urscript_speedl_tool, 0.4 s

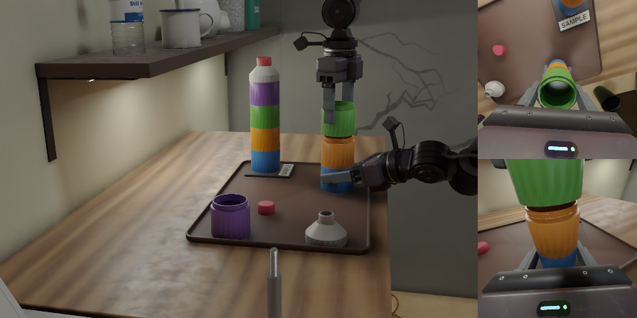R 198 358 1095, -77 28 57, 60 0 80, 68. L 201 227 1093, 0 100 0, 60 0 80, 68. Base. Camera 393, -1 28 96, 100 3 0

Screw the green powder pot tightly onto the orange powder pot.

speedl(in_tool([0.000, 0.000, 0.000, 0.00, 0.00, 0.00]), a=5) # right
rq_move(118) # right
speedl(in_tool([-0.002, 0.002, 0.025, 0.00, 0.00, 0.28]), a=5) # left
rq_move(111) # left
set_base([0.000, 0.000, 0.000])
